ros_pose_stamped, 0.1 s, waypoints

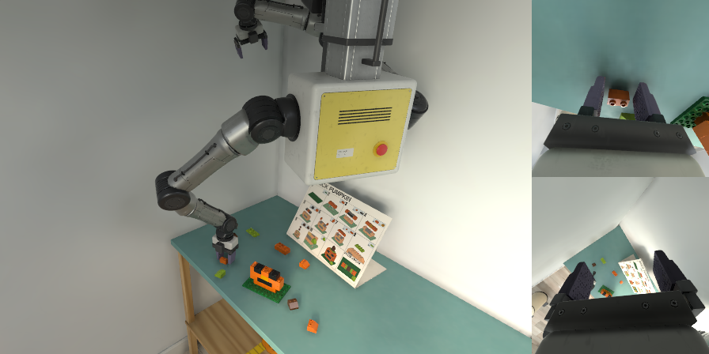R 548 118 806, 45 -27 -85, -2 -95 30, 94. L 291 304 18, -1 0 -100, -73 -68 1, 46. Base. Camera -818 513 947, 85 -29 -44, -31 -95 2
right_pose: {position: {x: 0.5481, y: 0.1181, z: 0.8061}, orientation: {x: 0.961, y: 0.026, z: 0.231, w: 0.149}}
right_gripper: {position: 0.0940}
left_pose: {position: {x: 0.2915, y: 0.3038, z: 0.0176}, orientation: {x: 0.916, y: -0.400, z: -0.003, w: 0.002}}
left_gripper: {position: 0.0462}
base: {forward: 0.0000, left: 0.0000, turn_left: 0.000}

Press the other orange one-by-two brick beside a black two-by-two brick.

right_pose: {position: {x: 0.5479, y: 0.1183, z: 0.8054}, orientation: {x: 0.961, y: 0.026, z: 0.232, w: 0.149}}
left_pose: {position: {x: 0.2917, y: 0.3040, z: 0.0180}, orientation: {x: 0.916, y: -0.402, z: -0.003, w: -0.001}}
base: {forward: 0.0004, left: 0.0001, turn_left: 0.000}
